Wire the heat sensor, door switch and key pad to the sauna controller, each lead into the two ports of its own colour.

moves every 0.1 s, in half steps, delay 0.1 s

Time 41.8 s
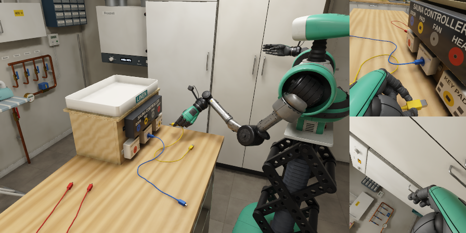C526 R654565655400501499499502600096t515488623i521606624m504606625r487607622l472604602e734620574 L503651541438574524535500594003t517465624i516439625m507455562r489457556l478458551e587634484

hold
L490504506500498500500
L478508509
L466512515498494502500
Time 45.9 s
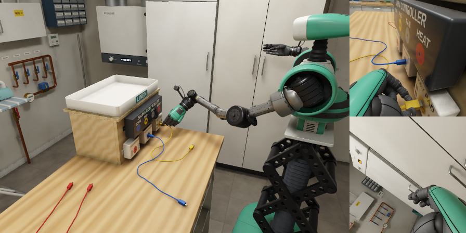C526 R655565655400501498499502600096t515488623i521606624m504606625r487607622l472604602e734620574 L487654548438577517529503596001t514463623i515439625m507455563r489457556l478458551e575617497

L488502510
hold
Lt507479491
hold
hold
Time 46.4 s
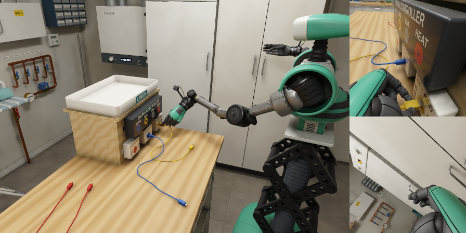C526 R655565655400501499499502600096t515488623i521606624m504606625r487607622l472604602e734620574 L486654548438577517529502596001t513463623i515438625m507455563r489457556l478458551e575617498

L488502510
L486502510
L486502510
Lt504478491
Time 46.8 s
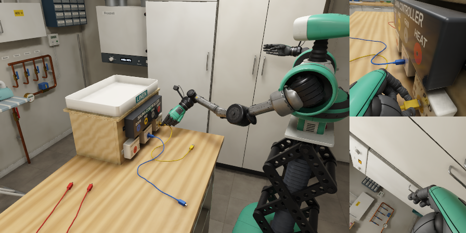C526 R655565655400501499499502600096t515488623i521606624m504606625r487607622l472604602e734620574 L486654548438577517529503596001t513463623i515438625m507455563r489457556l478458551e574616498

hold
hold
hold
hold
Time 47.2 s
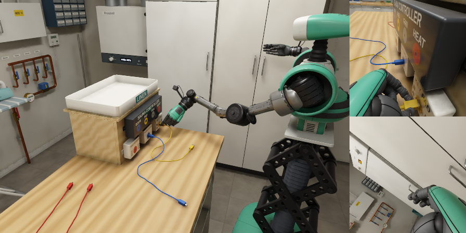C526 R655565655400501499499502600096t515488623i521606624m504606625r487607622l472604602e734620574 L485654549438577517529502596001t512462622i515438625m507455563r489457556l478458551e574616499

hold
L490502510e492486504
L488504512e490482506
Le494486506
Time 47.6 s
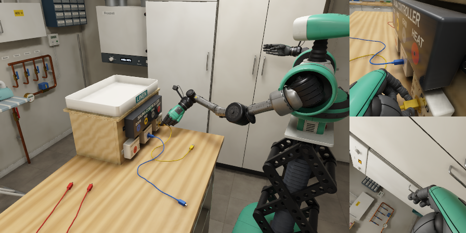C526 R655565655400501498499502600096t515488623i521606624m504606625r487607622l472604602e734620574 L485654549438577517529503596001t512462622i515438625m507455563r489457556l478458551e573614499

hold
hold
hold
L494502504
L498500500t507479491
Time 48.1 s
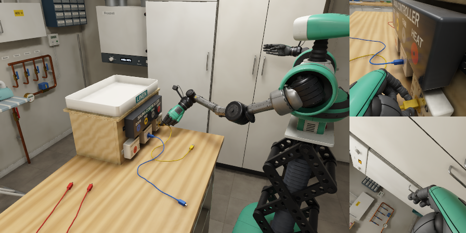C526 R655565655400501499499502600096t515488623i521606624m504606625r487607622l472604602e734620574 L485654549438577517529502596001t512462622i515438625m507455563r489457556l478458551e573614498

L502500498
L506500498
L506500498
Lt503485494i503519493
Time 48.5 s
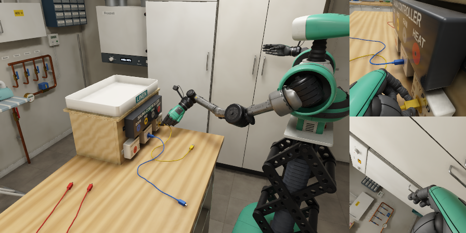C526 R654565655400501499499502600096t515488623i521606624m504606625r487607622l472604602e734620574 L486654549438576518530502595001t514463623i515438625m507455563r489457556l478458551e573616496

L504500500t504483493i504520492
Lt503480492i504523491
Lt503483494i503518493
L500500502t500494498i500506498
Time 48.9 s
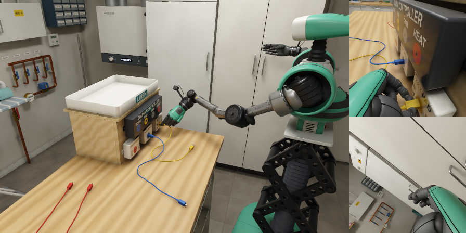C526 R654565655400501499499502600096t515488623i521606624m504606625r487607622l472604602e734620574 L486654549438576518530502595002t515463623i515438625m507455563r489457556l478458551e573616496

L498500502t500501500i500499500
L498500502i500499500
L500498500t500502500i500499500
L512486496t500503500i500498500
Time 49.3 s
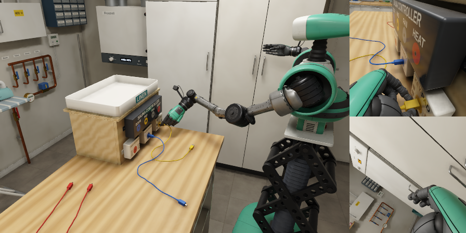C526 R655565655400501499499502600096t515488623i521606624m504606625r487607622l472604602e734620574 L486653549438576518530502595005t514465623i515436625m507455563r489457556l478458551e573616497

L526474489500504500500t500508500i500495500m500500502r500501501l500501501
L537462477500518500500t501510501i500491500m500499504r500501502
L541456465500532500500t501509501i500494500m499502507r500502506l500501504
L531460449502540500500i500498500m499502508r500501504l501501504
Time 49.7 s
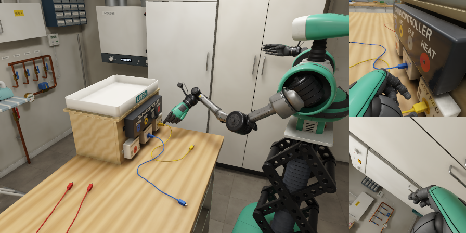C526 R655565656400501498498502600096t515488623i521606624m504606625r487607622l472604602e734620574 L493646545441577525542502591018t515474624i515428625m507455567r490459558l478460552e574624484

L512468432502544500500m499502507l501501506e495532368
L494478420500546502500r501502503e496514360
L482486418500548502500r501502503l501501504e502500362
L476490419502548500500r500501503l500500502e505486366
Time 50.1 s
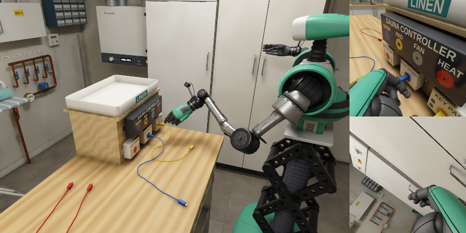C526 R654565655400501498498502600096t515488623i521606624m504606625r487607622l472604602e734620574 L493641530452576544569502572019t515477624i515429625m506457573r490461563l479461558e574628455

L474492419502548500500r500500502e507472372
L470492421502548500500l500500501e509458380
L468494421502548500500m500500501r500499501e509446390
L468498421502546500500r500499501e509434400
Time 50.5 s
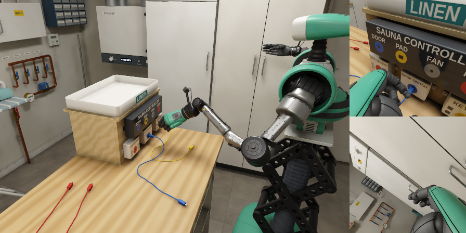C526 R655565655400501498498502600096t515488623i521606624m504606625r487607622l472604602e734620574 L489639516469575558588501547019t515477624i515429625m506457573r490461565l478461559e575623435

L468498421502546498500r500499501e504426414
L468496423502546498500e498420430
L466498423502544498500e495432452
L464496425502540500500e497464478
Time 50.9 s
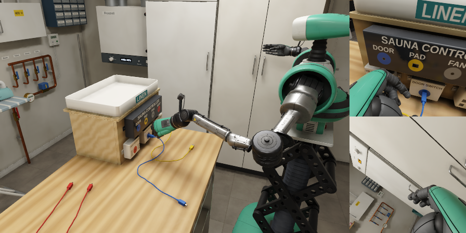C526 R655565655400501498499502600096t515488623i521606624m504606625r487607622l472604602e734620574 L483639498494575566600500510019t515477624i515429625m506457574r490460566l479461560e576605415

L466494431502534500500e498490498
L475498445502524500500
L485498460
L493500476
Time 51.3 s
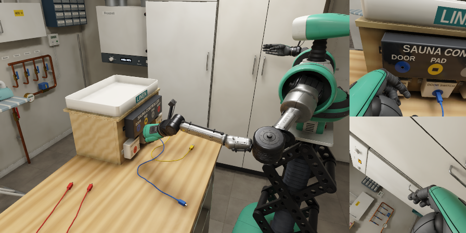C526 R654565655400501498499502600096t515488623i521606624m504606625r487607622l472604602e734620574 L477638485505574567600500492019t515477624i515429625m506457574r490460566l479461560e576603414

hold
hold
hold
hold
